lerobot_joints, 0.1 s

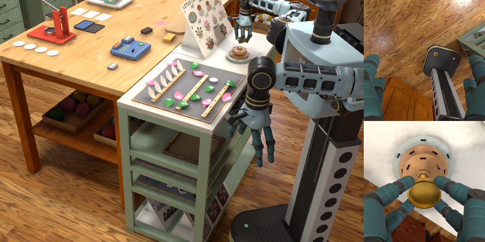R joints 99 139 -95 79 -96 89 -151, 16 -715 970, 1 0 -100, 1 -100 0, 24, tips 19 -20 130, 19 20 131, -19 20 131, -19 -21 130. L joints -15 128 26 99 -53 90 -53, 430 348 1190, 0 0 -100, 24 -97 0, 112, tips 19 66 131, 19 -66 131, -19 -66 131, -19 66 131. Torso joints 737. Base. Camera 855 1163 1918, -22 -78 -59, -97 25 3
{"right_j1.pos": 98.8, "right_j2.pos": 139.1, "right_j3.pos": -94.6, "right_j4.pos": 79.0, "right_j5.pos": -96.4, "right_j6.pos": 89.4, "right_j7.pos": -150.6, "right_grip.pos": 22, "right_thumb_x.pos": 19.0, "right_thumb_y.pos": -20.0, "right_thumb_z.pos": 130.2, "right_index_x.pos": 18.6, "right_index_y.pos": 20.3, "right_index_z.pos": 130.5, "right_middle_x.pos": -18.6, "right_middle_y.pos": 20.3, "right_middle_z.pos": 130.7, "right_ring_x.pos": -18.6, "right_ring_y.pos": -21.1, "right_ring_z.pos": 130.3, "left_j1.pos": -14.8, "left_j2.pos": 127.8, "left_j3.pos": 25.6, "left_j4.pos": 98.8, "left_j5.pos": -52.9, "left_j6.pos": 90.4, "left_j7.pos": -53.4, "left_grip.pos": 100, "left_thumb_x.pos": 18.6, "left_thumb_y.pos": 66.1, "left_thumb_z.pos": 131.0, "left_index_x.pos": 18.6, "left_index_y.pos": -66.1, "left_index_z.pos": 131.0, "left_middle_x.pos": -18.6, "left_middle_y.pos": -66.1, "left_middle_z.pos": 131.0, "left_ring_x.pos": -18.6, "left_ring_y.pos": 66.1, "left_ring_z.pos": 131.0, "t1.pos": 737.5, "forward.pos": 0.0, "left.pos": 0.0, "turn_left.pos": 0.0}

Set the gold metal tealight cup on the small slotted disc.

{"right_j1.pos": 98.8, "right_j2.pos": 139.0, "right_j3.pos": -94.7, "right_j4.pos": 79.1, "right_j5.pos": -96.4, "right_j6.pos": 89.3, "right_j7.pos": -150.4, "right_grip.pos": 9, "right_thumb_x.pos": 18.1, "right_thumb_y.pos": -9.6, "right_thumb_z.pos": 126.8, "right_index_x.pos": 19.6, "right_index_y.pos": 2.5, "right_index_z.pos": 123.6, "right_middle_x.pos": -17.6, "right_middle_y.pos": 1.4, "right_middle_z.pos": 123.9, "right_ring_x.pos": -17.6, "right_ring_y.pos": -3.1, "right_ring_z.pos": 123.4, "left_j1.pos": -14.8, "left_j2.pos": 127.8, "left_j3.pos": 25.6, "left_j4.pos": 98.8, "left_j5.pos": -52.9, "left_j6.pos": 90.4, "left_j7.pos": -53.4, "left_grip.pos": 100, "left_thumb_x.pos": 18.6, "left_thumb_y.pos": 66.1, "left_thumb_z.pos": 131.0, "left_index_x.pos": 18.6, "left_index_y.pos": -66.1, "left_index_z.pos": 131.0, "left_middle_x.pos": -18.6, "left_middle_y.pos": -66.1, "left_middle_z.pos": 131.0, "left_ring_x.pos": -18.6, "left_ring_y.pos": 66.1, "left_ring_z.pos": 131.0, "t1.pos": 737.5, "forward.pos": -0.2, "left.pos": -0.1, "turn_left.pos": 0.0}
